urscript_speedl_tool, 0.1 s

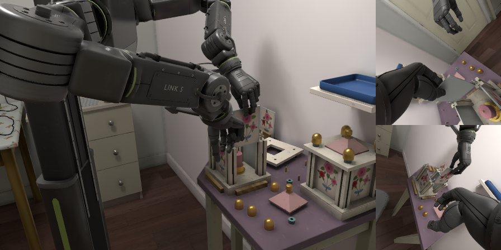R 56 335 656, 0 100 0, 48 0 88, 33, tips 13 16 105, 20 62 105, 5 62 105, -8 34 56, -17 33 50. L 143 315 853, 22 97 8, -44 3 90, 1, tips 13 -31 105, 20 -44 106, 5 -45 105, -9 -35 50, -18 -34 46. Base. Camera 555, -2 37 93, 100 6 0

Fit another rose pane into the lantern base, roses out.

speedl(in_tool([0.000, 0.000, 0.000, 0.00, 0.00, 0.00]), a=5) # right
rq_move(152) # right
set_thumb([0.000, 0.000, 0.000]) # right
set_index([0.000, 0.000, 0.000]) # right
set_middle([0.000, 0.000, 0.000]) # right
set_ring([0.000, 0.000, 0.000]) # right
set_little([0.000, 0.000, 0.000]) # right
speedl(in_tool([0.007, 0.003, 0.038, 0.00, 0.00, 0.00]), a=5) # left
rq_move(255) # left
set_thumb([0.000, 0.000, 0.000]) # left
set_index([0.000, 0.000, 0.000]) # left
set_middle([0.000, 0.000, 0.000]) # left
set_ring([0.000, 0.000, 0.000]) # left
set_little([0.000, 0.000, 0.000]) # left
set_base([0.000, 0.000, 0.00])
